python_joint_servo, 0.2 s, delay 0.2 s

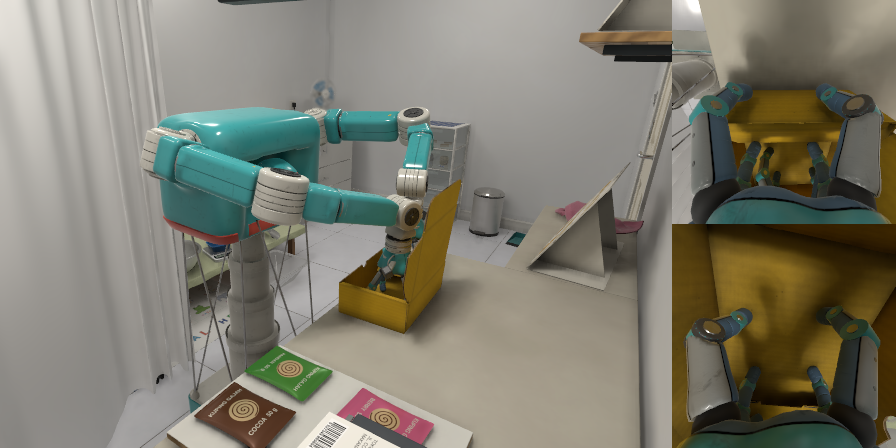R joints 85 20 -85 71 -92 76 101, 492 -24 815, 0 0 -100, -83 55 0, 89, tips 0 -51 123, 52 0 123, 0 51 123, -52 0 123. L joints 93 36 -95 91 -85 69 120, 469 94 852, 2 0 -100, 68 74 2, 89, tips 0 52 123, 51 0 123, 0 -51 124, -51 0 123. Torso joints 406. Base. Camera 857 -855 1327, -51 79 -34, 84 55 2
right.servo_j([1.482, 0.345, -1.487, 1.232, -1.598, 1.326, 1.763])
right.gripper.move(0.089)
right.move_thumb(0.000, -0.051, 0.123)
right.move_index(0.052, 0.000, 0.123)
right.move_middle(0.000, 0.051, 0.123)
right.move_ring(-0.052, 0.000, 0.123)
left.servo_j([1.622, 0.627, -1.651, 1.594, -1.490, 1.206, 2.093])
left.gripper.move(0.089)
left.move_thumb(0.000, 0.052, 0.123)
left.move_index(0.051, 0.000, 0.123)
left.move_middle(0.000, -0.051, 0.124)
left.move_ring(-0.051, 0.000, 0.123)
torso.move(0.406)
base.move(0.000, 0.000, 0.000)

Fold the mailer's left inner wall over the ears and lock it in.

right.servo_j([1.466, 0.341, -1.498, 1.231, -1.609, 1.311, 1.766])
right.gripper.move(0.087)
right.move_index(0.049, 0.000, 0.124)
right.move_middle(0.000, 0.049, 0.124)
right.move_ring(-0.046, 0.000, 0.123)
left.servo_j([1.602, 0.612, -1.658, 1.563, -1.500, 1.194, 2.066])
left.gripper.move(0.066)
left.move_thumb(0.000, 0.040, 0.123)
left.move_index(0.038, 0.000, 0.123)
left.move_middle(0.000, -0.040, 0.124)
left.move_ring(-0.037, 0.000, 0.124)
